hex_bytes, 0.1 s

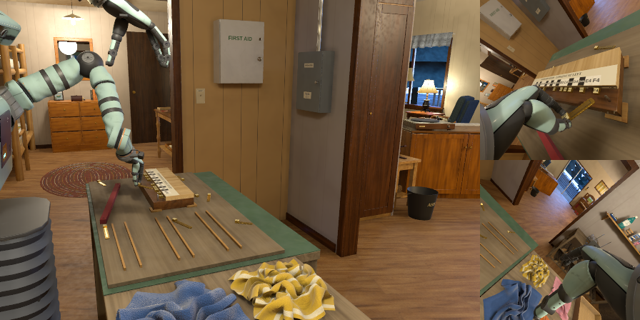R -194 -15 750, 0 100 0, 92 0 40, 81, tips 13 -10 103, 18 89 104, 3 90 105. L -366 396 1332, -2 100 0, -19 0 -98, 1, tips 12 -30 105, 13 -50 106, 5 -37 57. Base. Camera 506, 0 23 97, 100 -1 0

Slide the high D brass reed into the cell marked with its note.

8008008008008008000008008008008008008008008008007E279C8238087D566DFFF800800800800800800800800800800800800
